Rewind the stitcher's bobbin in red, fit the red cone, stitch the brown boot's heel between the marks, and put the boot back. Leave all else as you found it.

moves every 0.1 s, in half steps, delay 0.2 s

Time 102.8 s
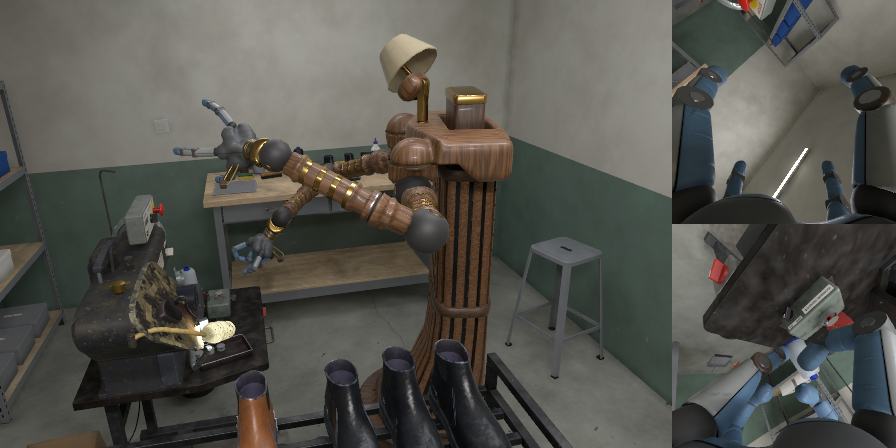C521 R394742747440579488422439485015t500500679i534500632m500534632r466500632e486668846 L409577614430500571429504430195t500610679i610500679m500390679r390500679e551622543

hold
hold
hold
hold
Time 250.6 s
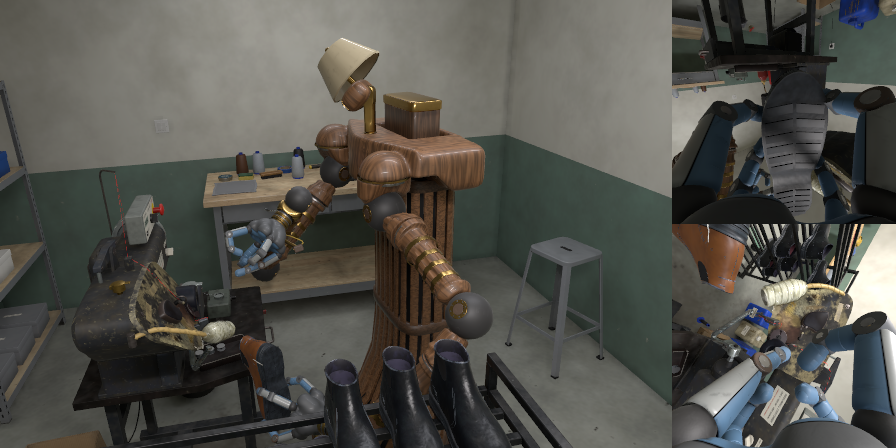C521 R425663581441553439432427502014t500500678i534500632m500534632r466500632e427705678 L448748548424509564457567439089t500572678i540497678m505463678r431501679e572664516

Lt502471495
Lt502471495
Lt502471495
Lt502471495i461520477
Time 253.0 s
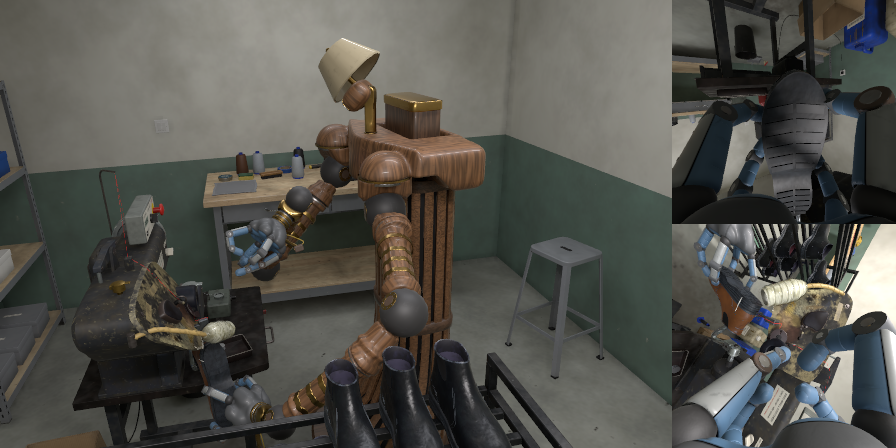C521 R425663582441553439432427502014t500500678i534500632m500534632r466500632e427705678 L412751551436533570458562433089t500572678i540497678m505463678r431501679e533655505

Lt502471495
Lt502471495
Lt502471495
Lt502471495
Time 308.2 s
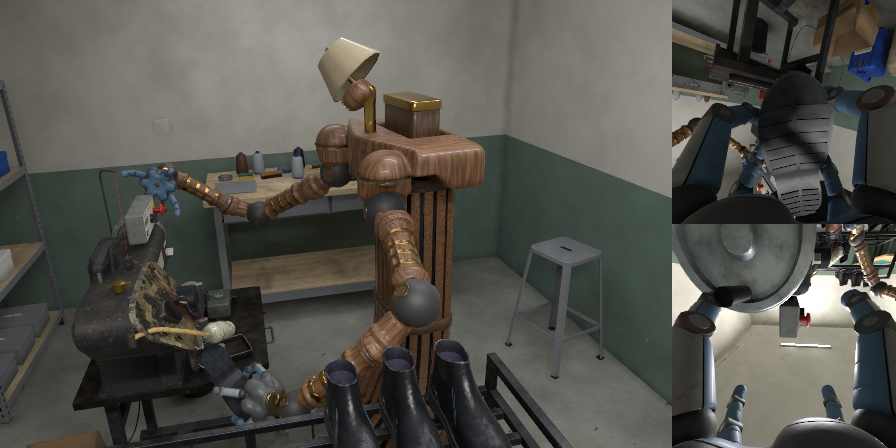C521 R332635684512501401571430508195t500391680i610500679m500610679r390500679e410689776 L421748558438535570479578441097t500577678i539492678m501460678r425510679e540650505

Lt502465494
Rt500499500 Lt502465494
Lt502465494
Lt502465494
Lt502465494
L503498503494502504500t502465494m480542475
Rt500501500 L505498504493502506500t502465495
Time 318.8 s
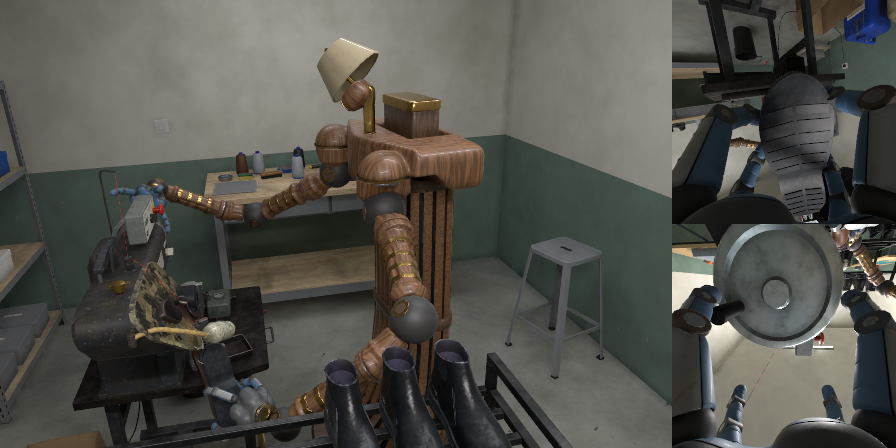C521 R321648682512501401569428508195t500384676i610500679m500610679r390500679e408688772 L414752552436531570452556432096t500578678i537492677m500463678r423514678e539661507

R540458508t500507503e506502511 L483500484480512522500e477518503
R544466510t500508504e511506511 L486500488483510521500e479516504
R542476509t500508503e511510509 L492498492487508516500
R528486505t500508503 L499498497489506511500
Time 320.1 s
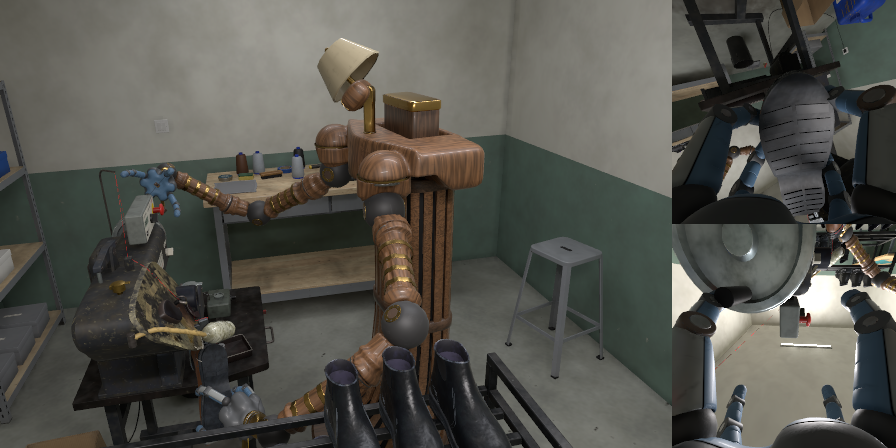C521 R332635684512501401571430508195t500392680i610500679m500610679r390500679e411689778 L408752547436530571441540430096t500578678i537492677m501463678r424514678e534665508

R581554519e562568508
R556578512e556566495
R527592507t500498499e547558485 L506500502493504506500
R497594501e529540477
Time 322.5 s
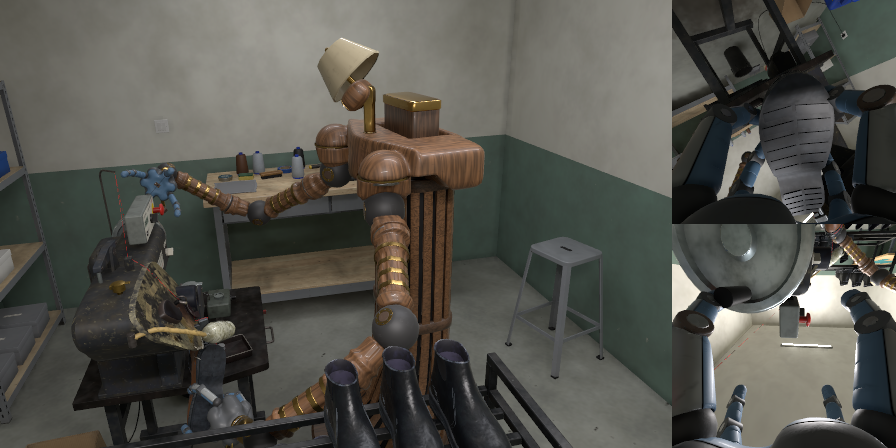C521 R332635684511501401571430508195t500392679i610500679m500610679r390500679e411688778 L401750542437529572431523431096t500578678i537492677m501463678r424513678e529668509

Rt500502501
R510500502t500501501
R544500510
R580506516e542544520
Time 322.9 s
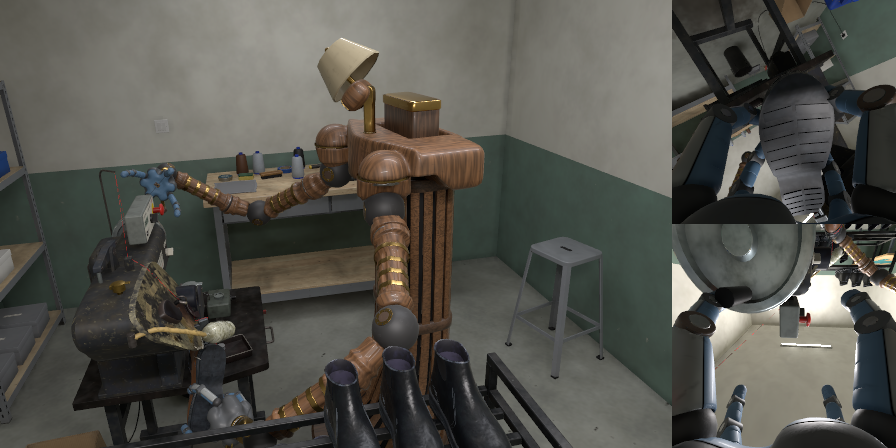C521 R332635684512501401571430508195t500392680i610500679m500610679r390500679e411688778 L401750542437529572431523431096t500578678i537492677m501463678r424513678e529668509

R592528519t500502501e557560520 L506498502494502504500t501465495m497541477
R582552517e562568508 Lt501465495r537463492
R556578512t500500499e557566494 Lt501465495
R527594507t500499499e547556485 L503500503t501465494
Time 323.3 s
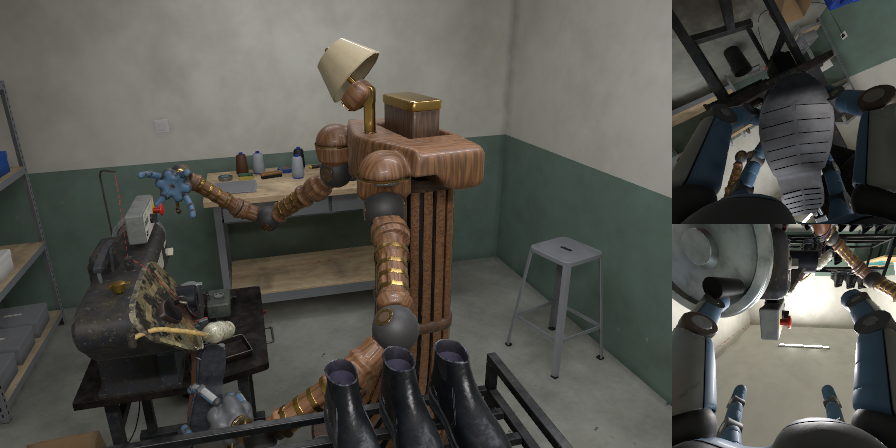C521 R347639687511501401571430507195t500393681i610500679m500610679r390500679e419697781 L401750542437529572432523431096t500578678i538492678m502463678r424513679e529668509

R497596501t500498498e528538479 Lt501465494
R471590497t500496498e506520476 Lt501465495
R443572491t500494498e477494477 Lt501465495
R424550485t500492498e455472479 Lt501465495
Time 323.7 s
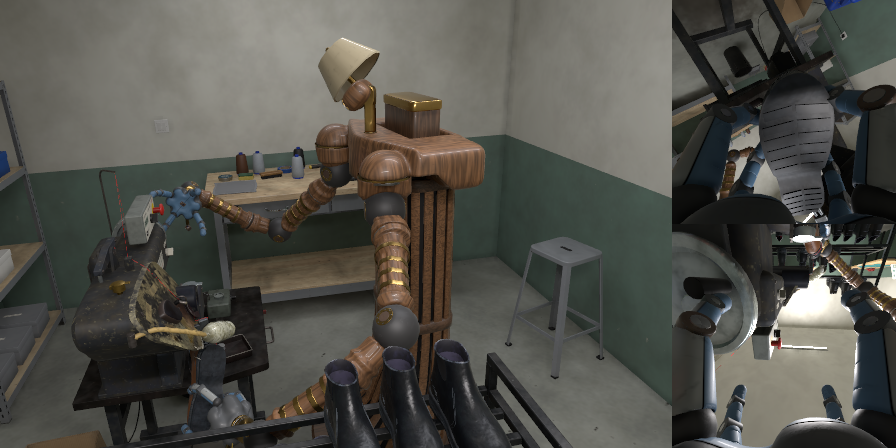C521 R351658688512500401571430508194t500396680i610500679m500610679r390500679e431710779 L401750542437529572432523431096t500578678i538492678m501463678r424513679e529668509

R412520483t500491497e437450480 Lt501465495
R407494483t500490497e428436481 Lt501465495
R417458485t500492497e427428482 Lt501465495
R436432488e434428486 Lt501465494
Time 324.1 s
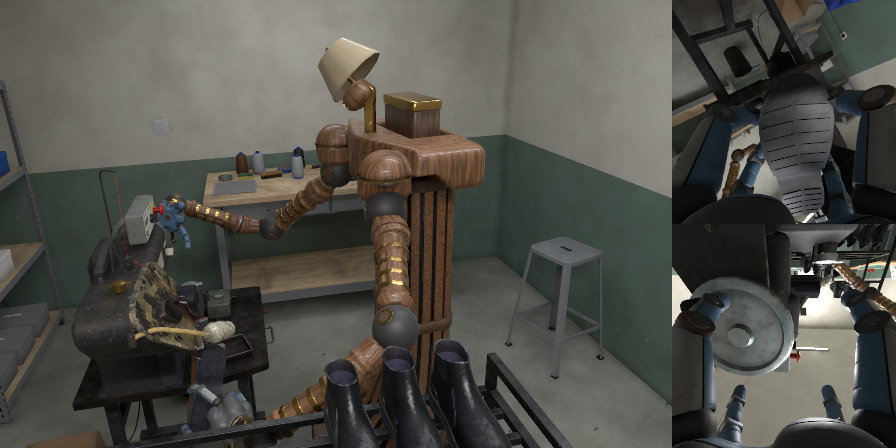C521 R334667684513500401570429509195t500393680i610500679m500610679r390500679e423706774 L401750542437529572431523431096t500578678i538492678m501462678r424513678e528668509

R461412495e449434492 Lt501465495
R486404498t500501500e464446498 L504498502493504506500t501465495m496541477
R508416501t500504501e481466505 L499496497489506511500t501465494
R524434506t500506502e492482510 L492492494485508515500t501465494
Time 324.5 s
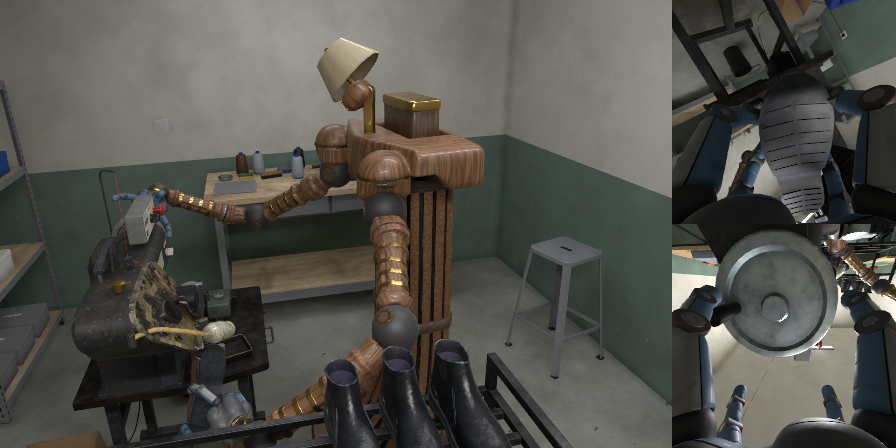C521 R321653682513500401569428508195t500383676i610500679m500610679r390500679e409691772 L401750542437529572431523431096t500578678i538492678m501462678r424513679e529668509

R534448508t500507503e502494512 L488490493482510516500t501465495
R541456511t500508504e506502511 L487490495482510516500t501465495
R545466512t500508504e510508513 L491490496485510515500t501465495
R544476510t500508504e511508511 L494492500488508514500t501465495
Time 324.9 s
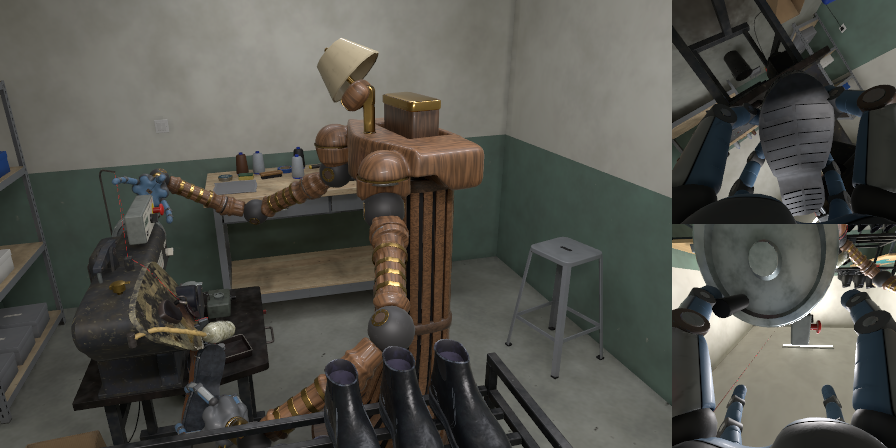C521 R326639683512501401570429507195t500385676i610500679m500610679r390500679e408686775 L398749540438529573427514433096t500578678i538492678m501463678r424514678e526669509

R528486505t500507503 L499494502489506511500t501465494
Rt500506503 Lt501465495
Lt501465494
Rt500503501 Lt501465494
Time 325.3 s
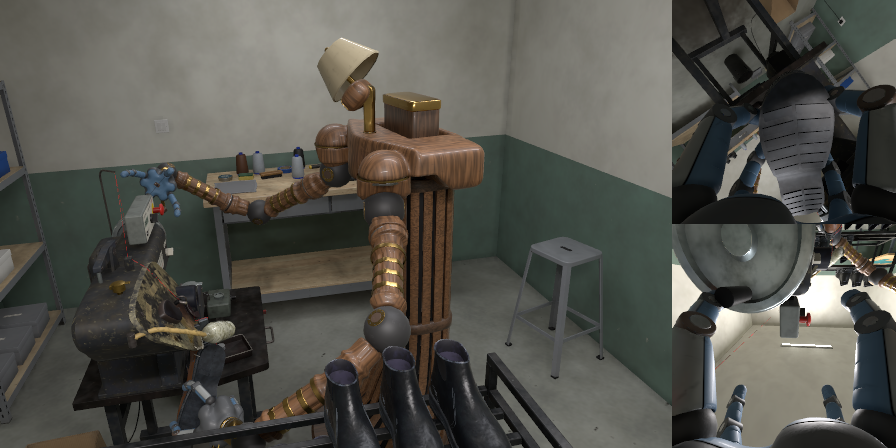C521 R332635684511501401571430507195t500391680i610500679m500610679r390500679e411688778 L396748539439529574425508434096t500578678i538492678m501463678r424513678e524669509

Lt501465494
Rt500502500 Lt501465495
R510500502t500501500 Lt501465495
R544500510 Lt501465494
R579506518t500501500 L505498504494504504500t501465494
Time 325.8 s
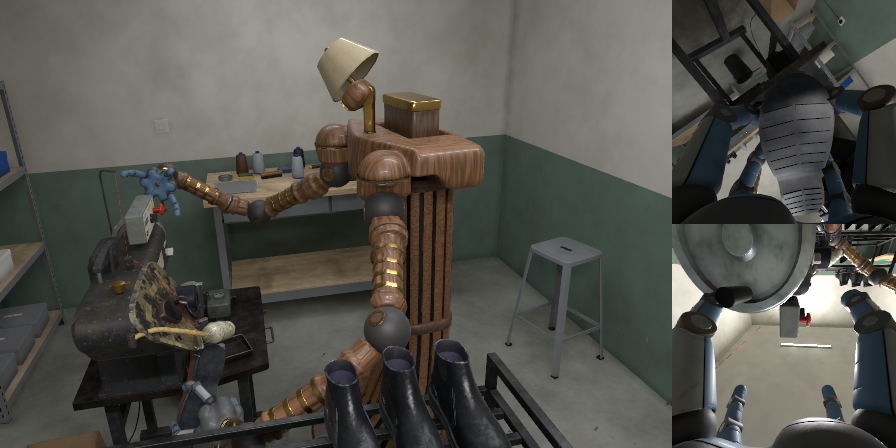C521 R332635684512501401571430508195t500393680i610500679m500610679r390500679e411688778 L396748539438528573425508434096t500578678i538492678m501463678r424513678e524669509

R591530521t500501500e558562518 Lt501465494
R581554519e563566511 Lt501465494
R555578514t500499500e557564498 Lt501465494
R529592508e547558485 Lt501465494
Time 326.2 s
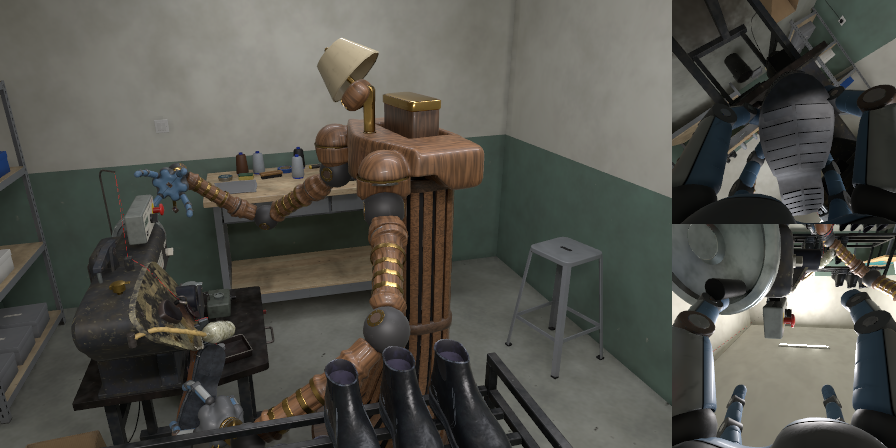C521 R345637687511501401571430507195t500393680i610500679m500610679r390500679e419697781 L396748539439528574425508434096t500578678i538492678m502463678r424513679e524669509

R497596501t500497499e526540479 Lt501465494
R471590497e505520478 Lt501465494
R443572491t500495498e479494478 Lt501465494
R423550487t500493497e455470479 Lt501465494
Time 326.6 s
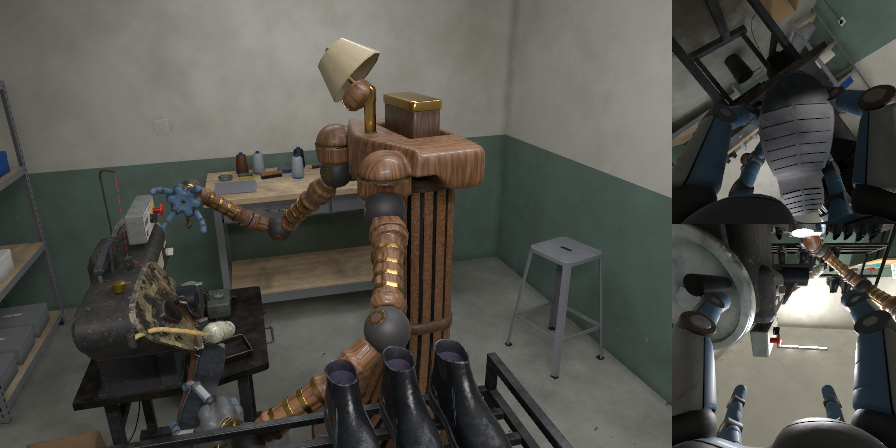C521 R352655688511500401571430508195t500394680i610500679m500610679r390500679e431710779 L396748539439529574425508434096t500578678i538492678m502463678r424513678e524669509

R412520483t500492497e435450479 Lt501465494m495541476
R410494482t500490496e427438478 Lt501465494
R417458485t500492497e428428481 Lt501465494
R433432489e433426483 Lt501465494
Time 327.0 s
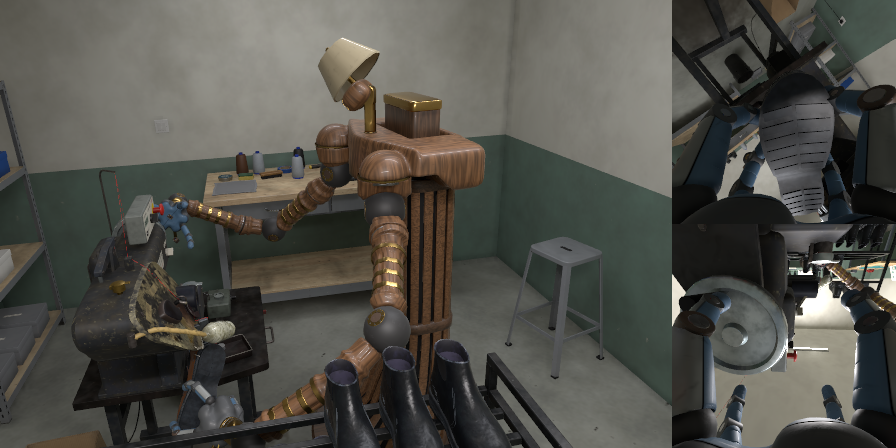C521 R337667685513500401570429509195t500393680i610500679m500610679r390500679e423705775 L396748539439528574425508434096t500578678i538492678m502463678r424513678e523669509

R461412495t500498499e449434492 Lt501465494
R486404498t500502501e463446500 Lt501465494
R507416503t500504502e480464507 L507498505t501465494
R524434506t500506503e492480510 L508498506t501465494
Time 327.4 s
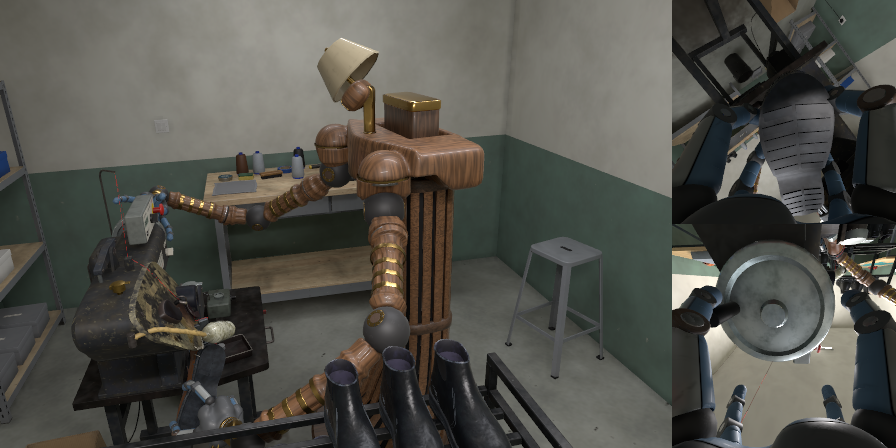C521 R322655682513500401569428509195t500384676i610500679m500610679r390500679e409691772 L396748539439528574425508435096t500578678i538492678m502463678r424513678e524669509

R536448508t500507503 L508498506t501465494
R541456511t500508504 L510498508491504505500t501465494
R543466511t500509504 Lt501465494
R542476509t500509504 L508498508t501465494
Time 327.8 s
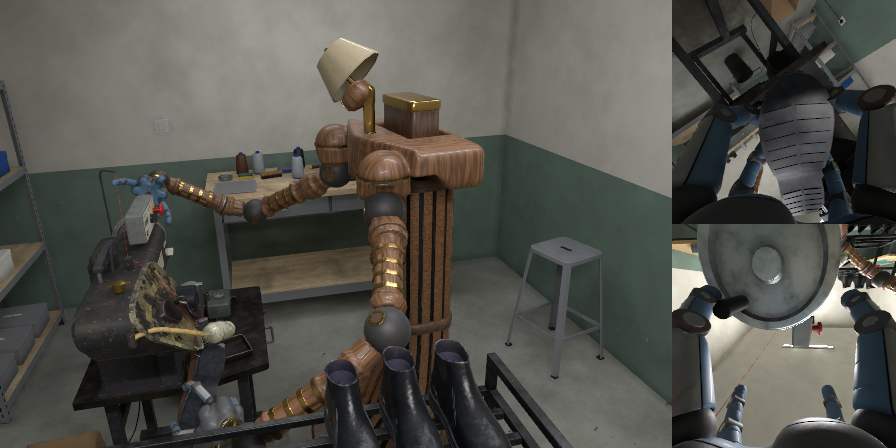C521 R325640683512501401570429507195t500384676i610500679m500610679r390500679e408686775 L396748539439528574425508434096t500578678i538492678m501463678r424513678e524669509

R528488505 Lt501465494
Rt500506502 L506500507493504506500t501465494
Lt501465494r537463491
Lt501465494
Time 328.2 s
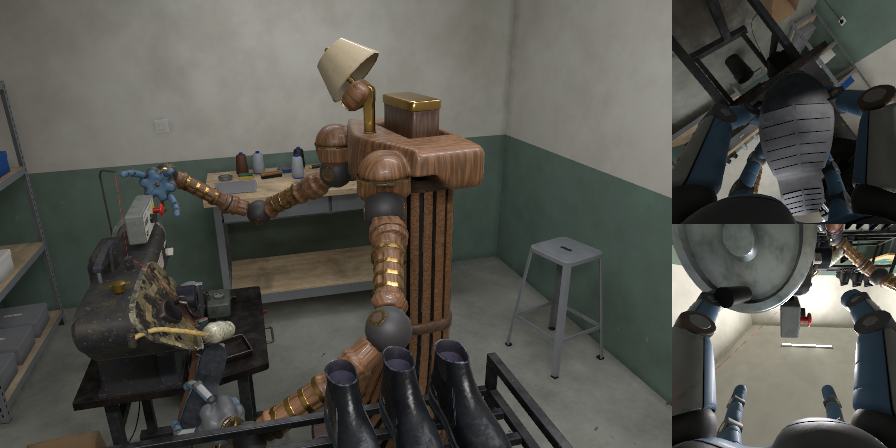C521 R332635684511501401571430507195t500392680i610500679m500610679r390500679e411688778 L397748540439529574425508434096t500578678i538492678m501463678r424513678e525669509

Rt500501500 Lt501465494
Lt501465494
R510500502t500499500 Lt501465494
R544502510t500499500e521520513 L505498504t501465494
R579506518e544542525 L505498504494502504500t501465494
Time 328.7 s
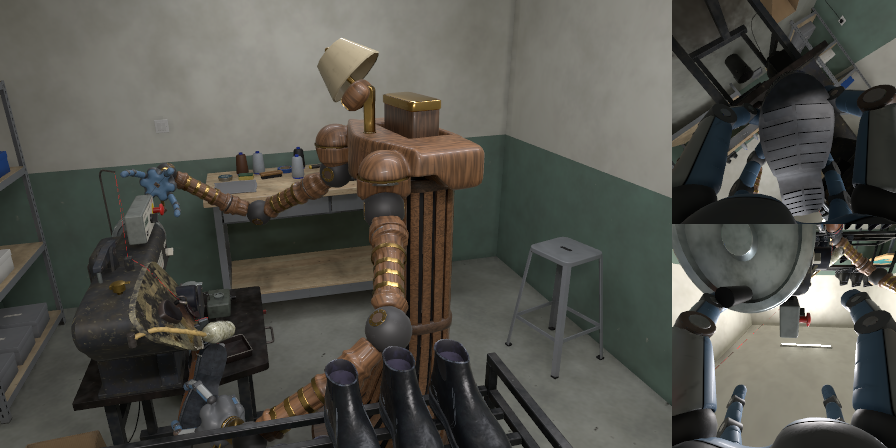C521 R332635684512501401571430508195t500393680i610500679m500610679r390500679e411688778 L397748540439529574425508434096t500578678i538492678m501463678r424513678e525669509

R593530522t500501500e559562520 Lt501465494
R583554520e562570508 Lt501465494i462528476m494541476
R556578512t500499499e557566494 Lt501465494
R527590507t500498499e547556485 Lt501465494
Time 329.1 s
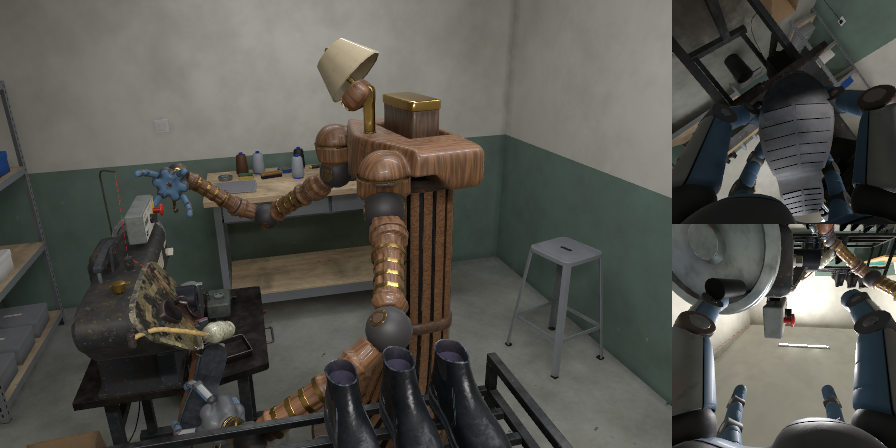C521 R345637687511501401572431507195t500392680i610500679m500610679r390500679e419696782 L397748540438528573425508434096t500578678i538492678m502463678r424513678e525669509

R497594501t500497499e528538479 Lt501465494
R471590497e506520476 Lt501465494
R445572492t500495499e479494478 Lt501465494
R423552487t500494498e455472479 Lt501465494
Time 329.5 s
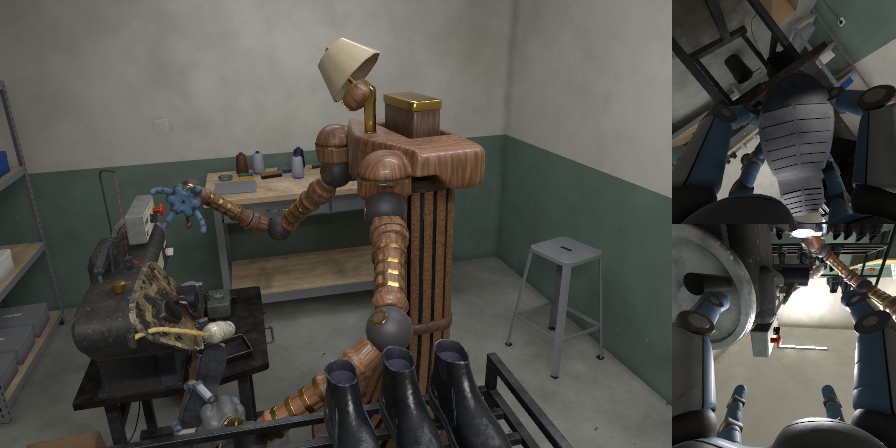C521 R352655688511500401571430508195t500394680i610500679m500610679r390500679e431709780 L397748540438529573425508434096t500578678i538492678m502463678r424513678e525669509

R412520483e435452479 Lt501465494
R410492482t500492497e426438480 Lt501465494
R417458485t500493497e427426482 Lt501465494
R433432489 Lt501465494
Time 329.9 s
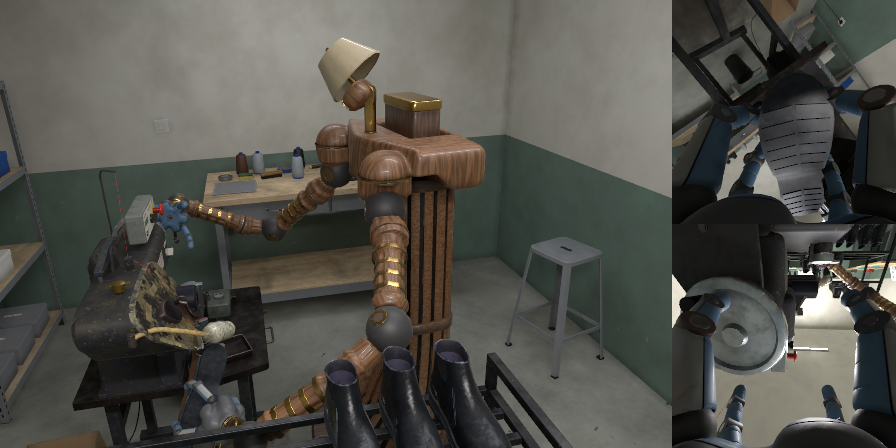C521 R337667685513500401570429509195t500393680i610500679m500610679r390500679e423705775 L397748540438529573425508434096t500578678i538492678m502462678r424513678e525669509

R459412494t500497499 Lt501465494
R486404498 L505498504494504504500t501465494
R508414501t500504502e479462509 L503496503491504505500t501465494
R524432506e492478514 L501496503490506509500t501465494
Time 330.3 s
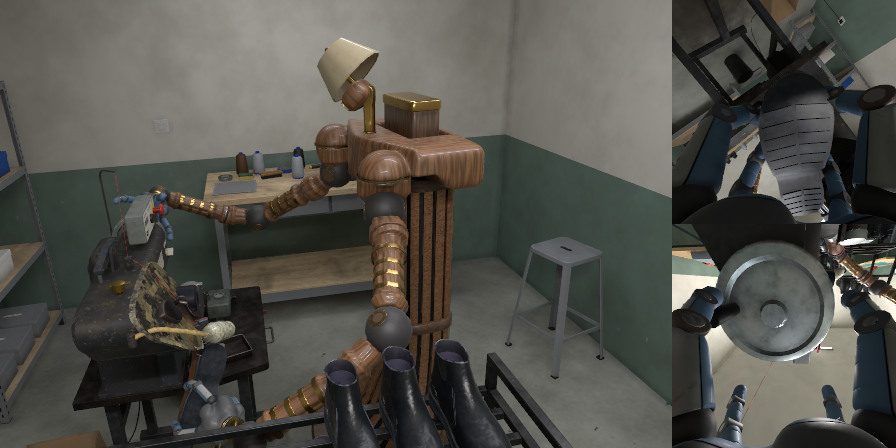C521 R322655682513500401569428509195t500385676i610500679m500610679r390500679e409690772 L397748540438528573425508434096t500578678i538492678m502462678r424513678e525669509

R535448510t500507503e503494514 L502494501489506511500t501465494
R541458511t500508503e508502512 L501494503489506511500t501465494
R544466510t500508503e511506511 L502494501488506508500t501465494
R542476509t500508503e510510508 L503496503491506507500t501465494
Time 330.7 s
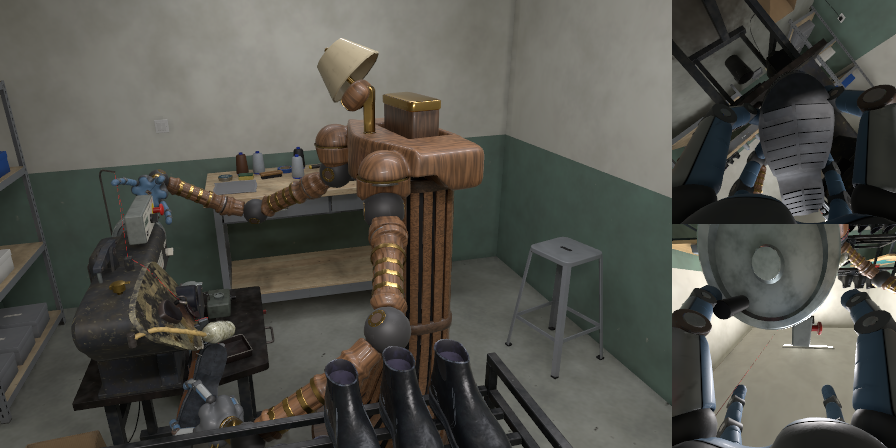C521 R325640683512501401570429507195t500385677i610500679m500610679r390500679e408686776 L396747539439528574424505435096t500578678i538492678m501463678r424513678e524669509

R527488507t500508503e505506504 Lt501465494
R512496503 L503498503493504506500t501465494
Rt500504502 Lt501465494
Lt501465494
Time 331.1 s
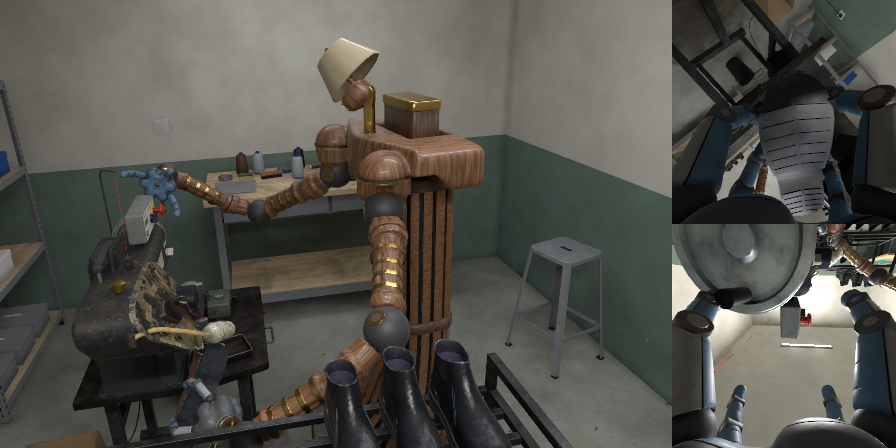C521 R332635684511501401570429507195t500391679i610500679m500610679r390500679e411688779 L396747539439529574423502436096t500578678i538492678m502463678r424513678e524669509

Rt500502501 Lt501465494
R504498500 Lt502465494m493541476
R511498500 Lt502465494r538463491
R544500508t500501500 Lt502465494
R580506516 Lt502465494
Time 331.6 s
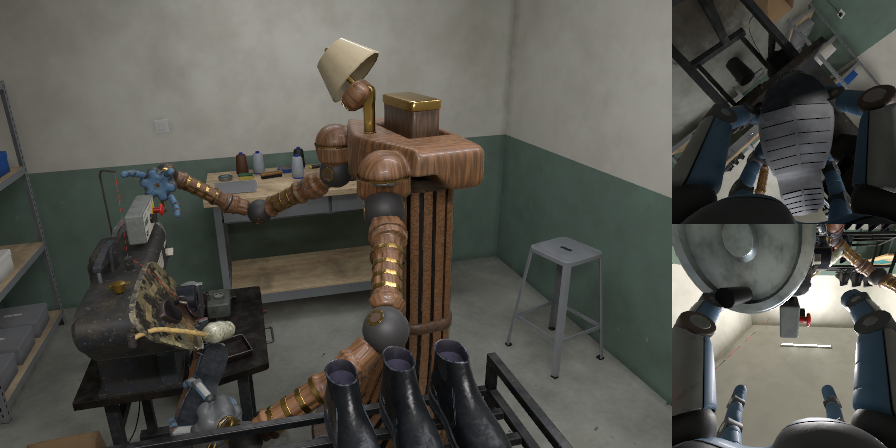C521 R332635684512501401571430508195t500392680i610500679m500610679r390500679e411687779 L395747539440529574423501437096t500578678i538492678m501463678r424513678e523669509

R593528522e558562518 Lt502465494
R581552519t500501501e563566511 L506498502495502502500t502465494
R555578514e557564498 Lt502465494
R529592508t500499500e547558485 Lt502465494
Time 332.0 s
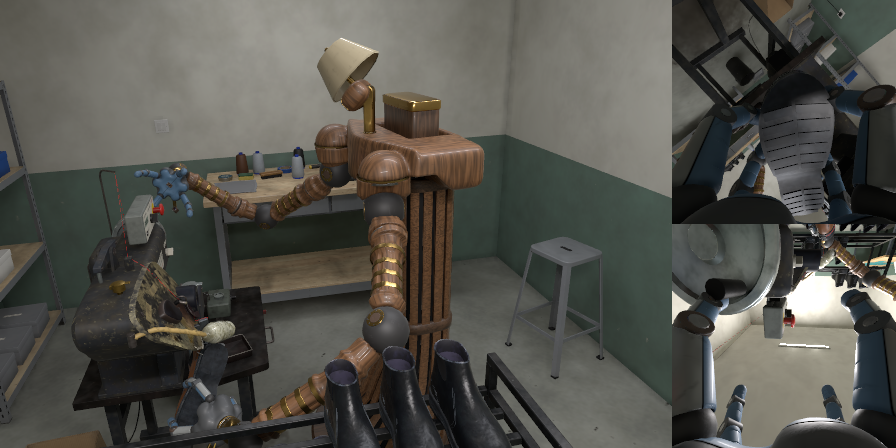C521 R345637687511501401571430507195t500392680i610500679m500610679r390500679e419696782 L395747539440529574423501437096t500578678i538492678m501463678r424513678e523669509

R497596501t500498499e526540479 Lt502465494
R469590496t500497498e505520478 Lt502465494
R444574489t500495498e477494477 Lt502465494
R424552485t500492497e455472477 Lt502465494
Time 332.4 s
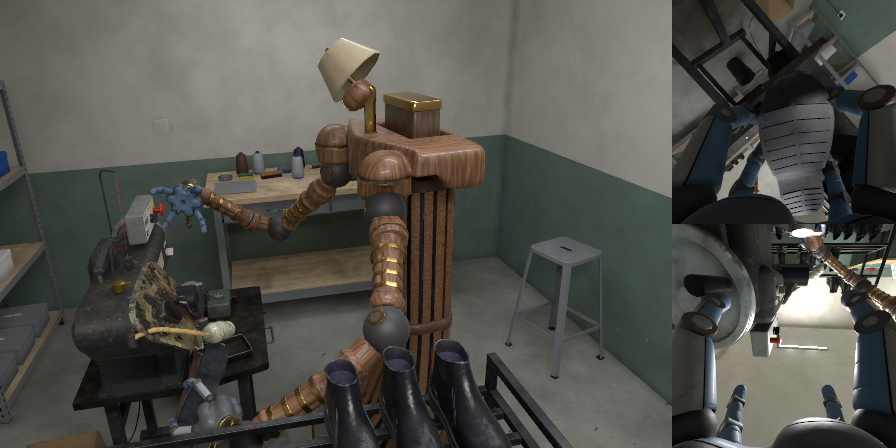C521 R352655688511500401571430508195t500395681i610500679m500610679r390500679e431709780 L396747539440529574423502437096t500578678i538492678m502462678r424513678e523669509

R411520484t500491497e435450479 Lt502465494
R409492484t500490496e427436478 Lt502465494
R417458485e426428480 Lt502465494
R434432487t500495498e433426483 Lt502465494
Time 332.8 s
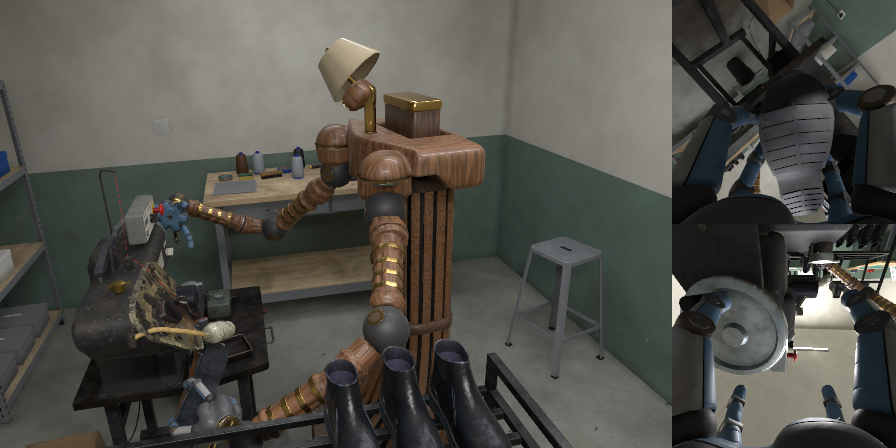C521 R337667685513500401570429509195t500394680i610500679m500610679r390500679e423705775 L395747539440529574423501437096t500578678i538492678m501462678r424513678e523669509

R459412494e449434492 Lt502465494
R486404498t500501501e463446500 L504498502493502506500t502465494
R509416504t500504502e480464507 L494492498489506511500t502465494
R524434506t500506503e494482510 L483484493483510515500t502465494
